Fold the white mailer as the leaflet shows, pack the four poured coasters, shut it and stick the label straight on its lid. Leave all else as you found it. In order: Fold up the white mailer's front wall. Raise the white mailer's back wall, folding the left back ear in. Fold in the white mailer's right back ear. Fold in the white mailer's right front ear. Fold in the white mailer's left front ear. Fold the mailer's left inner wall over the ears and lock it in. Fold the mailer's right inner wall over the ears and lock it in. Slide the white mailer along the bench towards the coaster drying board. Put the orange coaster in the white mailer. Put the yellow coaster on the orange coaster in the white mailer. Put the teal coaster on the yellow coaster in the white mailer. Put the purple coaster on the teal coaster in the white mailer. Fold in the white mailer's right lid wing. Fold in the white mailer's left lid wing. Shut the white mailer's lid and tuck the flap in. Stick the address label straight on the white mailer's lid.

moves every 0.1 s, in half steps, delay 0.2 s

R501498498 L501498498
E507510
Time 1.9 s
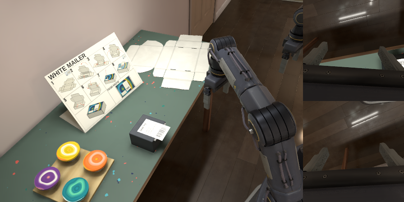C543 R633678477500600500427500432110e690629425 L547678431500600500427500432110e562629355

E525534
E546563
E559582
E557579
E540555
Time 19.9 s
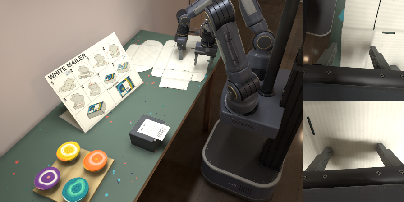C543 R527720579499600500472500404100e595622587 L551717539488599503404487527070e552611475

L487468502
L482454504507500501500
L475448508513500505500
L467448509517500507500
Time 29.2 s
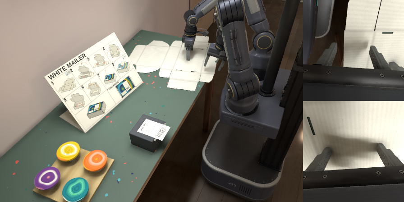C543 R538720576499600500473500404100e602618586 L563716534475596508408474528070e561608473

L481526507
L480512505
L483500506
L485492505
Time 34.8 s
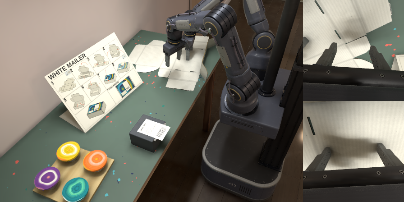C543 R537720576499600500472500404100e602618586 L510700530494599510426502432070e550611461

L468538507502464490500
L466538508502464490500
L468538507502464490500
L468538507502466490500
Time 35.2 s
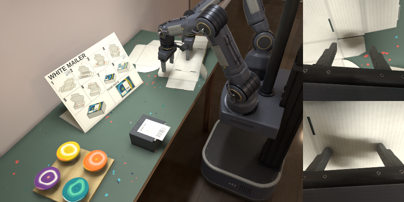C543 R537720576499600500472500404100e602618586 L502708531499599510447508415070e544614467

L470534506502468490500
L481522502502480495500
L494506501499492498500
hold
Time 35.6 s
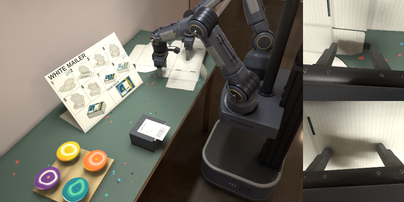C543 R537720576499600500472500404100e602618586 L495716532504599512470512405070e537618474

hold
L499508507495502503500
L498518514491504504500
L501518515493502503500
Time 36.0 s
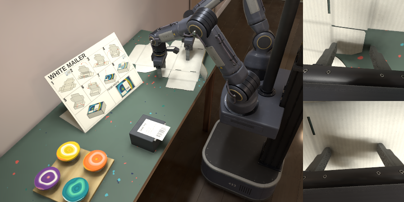C543 R537720576499600500472500404100e602618586 L495717533504599511472511405070e537619474

L503514510
L503506507
L503502507
L504502509
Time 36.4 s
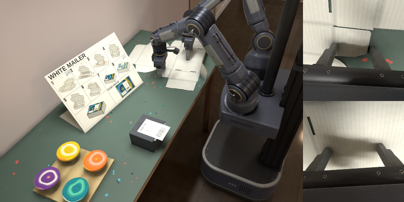C543 R537720576499600500472500404100e602618586 L495720535502600506470507405070e536620479

L505500511
L504500509
hold
hold
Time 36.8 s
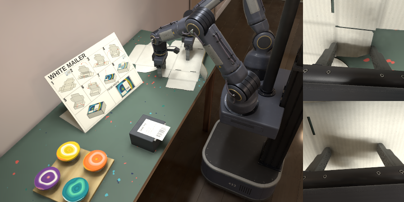C543 R537720576499600500472500404100e602618586 L495720536502600506470506405071e536621481

L503498505
L503492505
L503482505
L503472507
L505464511504500498500
L508458516505500497500
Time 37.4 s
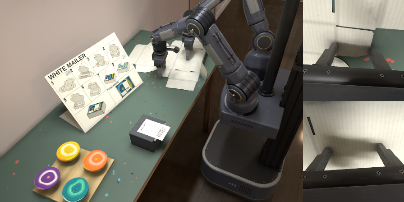C543 R537720576499600500472500404100e602618586 L495719537502600506470506405071e536620480

L510454524508502498500
L510458524510502497500
L503484501
L494512474
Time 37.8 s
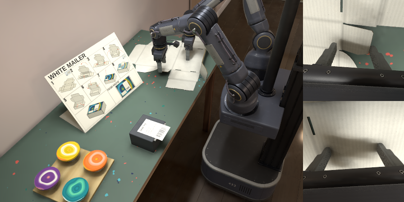C543 R537720576499600500472500404100e602618586 L496711539503600508470508405071e538619479

L492516470
hold
hold
hold
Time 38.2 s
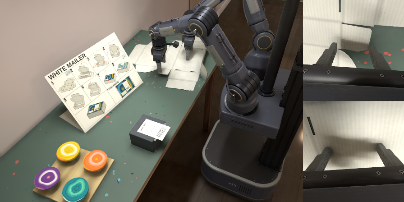C543 R537720576499600500472500404100e602618586 L495710536504599511470512405070e538618475

L500532496
L499560494
L501552502
L503518512
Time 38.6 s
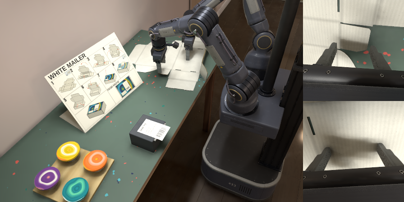C543 R537720576499600500472500404100e602618586 L495712536504599511470512405070e537618476

L504486513501500497500
L505464511498500492500
L508452516499500485500
L510448524500500478500
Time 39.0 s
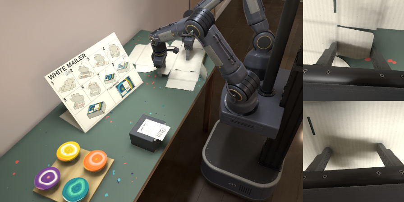C543 R537720576499600500472500404100e602618586 L495718537505599511470512405070e535620478

L512450534503498474500
L513458540502498477500
L517478540492500479500
L519500535481504485500
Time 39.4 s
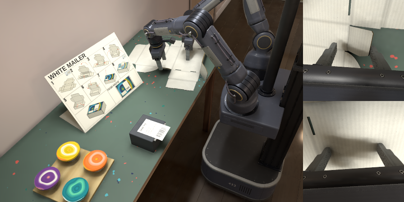C543 R537720576499600500472500404100e602618586 L497708542519598511473516405070e533622480

L518514524477506489500
L515516513477506493460
L508510503486504498460
L501504497495502498460
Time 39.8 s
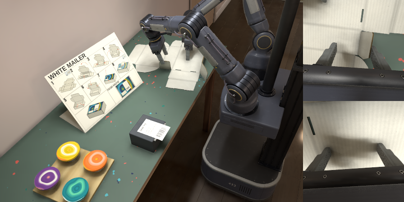C543 R537720576499600500472500404100e602618586 L500706549531595500473509404070e530629490

L496502491
L493504486497502499460
L491504482496502500460
L491502482496500500465
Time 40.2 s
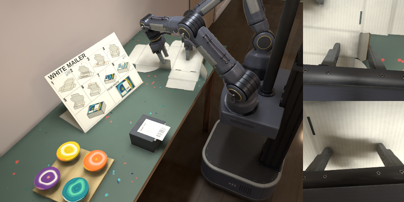C543 R537720576499600500472500404100e602618586 L501707549533594493471503404049e529631494

L494502487
L497500495498500501500
hold
hold
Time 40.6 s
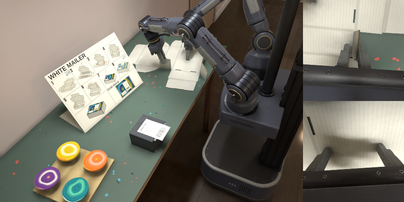C543 R537720576499600500472500404100e602618586 L499708545533594490470500405009e528632493

hold
hold
L513492496504500513505
L527484491509500527500
L538482486509500533500
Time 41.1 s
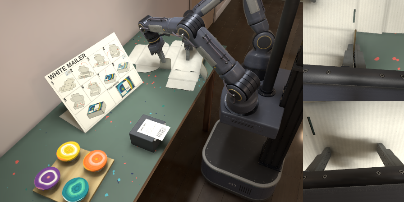C543 R537720576499600500472500404100e602618586 L499708545533594490470500405002e528632494

L540484487508502530500
L544488490508502530500
L547492491509502527505
L550498489509502529500
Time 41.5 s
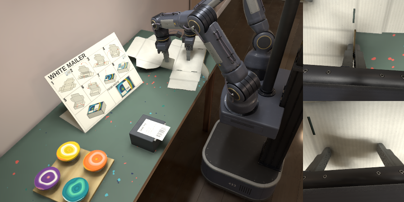C543 R538720575500600500475500403100e602618586 L504706543509600497470500404003e540619484

L550506489509502527505
L548514490508504525500
L548522490509504527500
R498524501 L544532490509502527500
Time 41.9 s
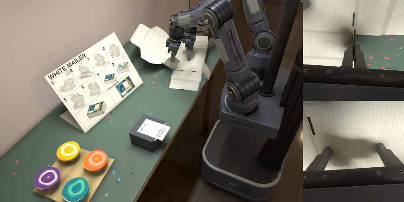C543 R538720575500600500476500403100e602618586 L511705541483598505472500404004e552611476

L540538492508502525500
L532544493508504525500
L526546494508504525500
L521546497503502516500
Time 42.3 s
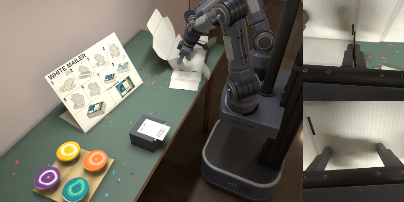C543 R538720575500600500476500403100e602618586 L519708539460591512471500404003e562607473

L514546498500502504500
L506542499
L500540500497502490500
L498544501493502481500
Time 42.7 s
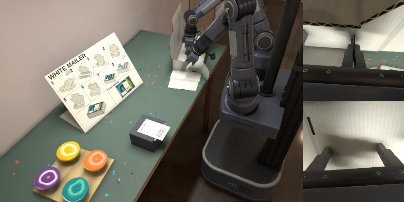C543 R538720576499600500474500403100e602618586 L524715537447583517470500405003e571607480

L494538501492502475500
L493530503495502480500
hold
hold
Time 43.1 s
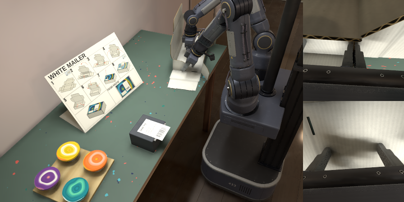C543 R538720576499600500473500404100e602618586 L524718537454587515470500405003e567608481

L496520500
R504518498499500498460
R504482498499500498460
R504440505498498501460
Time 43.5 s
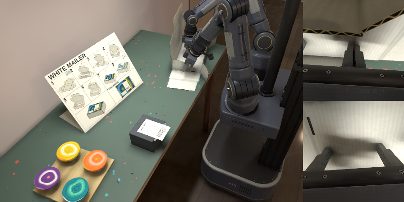C543 R538720576499600500473500404100e602618586 L524719538457589514470500405003e565608480

R504414522494496512500
R510418544490496520460
R514434560487496528460
R515444568486494531460
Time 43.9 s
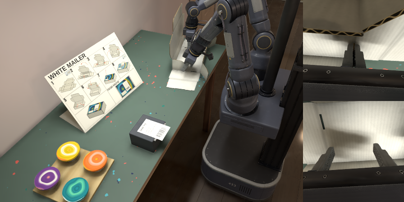C543 R539708579494600497474496403076e610615585 L524719538457589514469501405003e565608480

R517450572487494533460
R514452571485494534460
R512456570485494534466
R502464572487494533500
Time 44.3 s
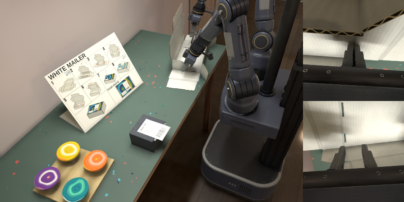C543 R542696593472595487481481404027e628612586 L524719538457589514469501405003e565608480

R479496568488494530500
R457530567487494528500
R445550565487494528500
R446550557490494525500
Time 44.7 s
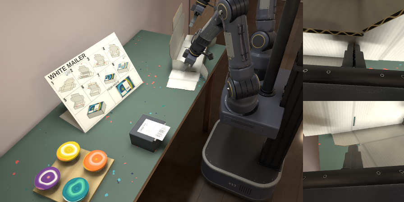C543 R540692608451584476491467406000e634613587 L524719538457589514469501405003e565608480

R466534534494496516500
R487512511
hold
hold
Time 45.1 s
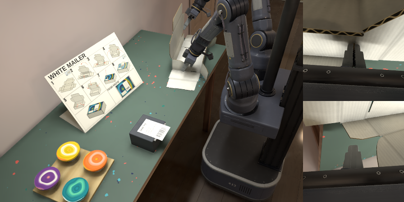C543 R531700619441574468500460408000e626621601 L524719538457589514469500405003e565608480

hold
R499500498
R498500496
R496500497
hold
R499500498
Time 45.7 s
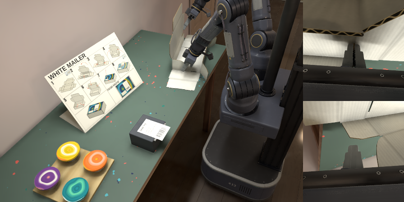C543 R531700619441574469500461408000e626621601 L524719538457589514469500405003e565608480

hold
hold
R480524490500502500500
R461548483
R467542483
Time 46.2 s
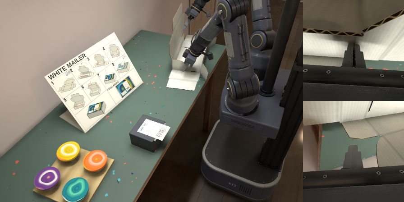C543 R531700618440574469499461408000e626621601 L524719538457589514469501405003e565608480

R494520487500502500500
R541508478501502497500
R576504465502502495500
R579502444506504490500
